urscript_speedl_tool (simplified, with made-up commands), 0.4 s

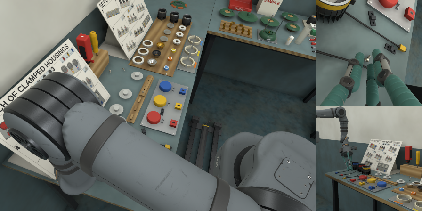R -14 677 324, 40 74 53, 45 -67 59, 19. Base. Camera 1521, 8 78 62, 99 -10 0

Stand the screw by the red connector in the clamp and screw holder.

speedl(in_tool([-0.024, 0.000, 0.052, 0.00, -0.02, 0.02]), a=5)
rq_move(217)
set_base([0.000, 0.000, 0.000])
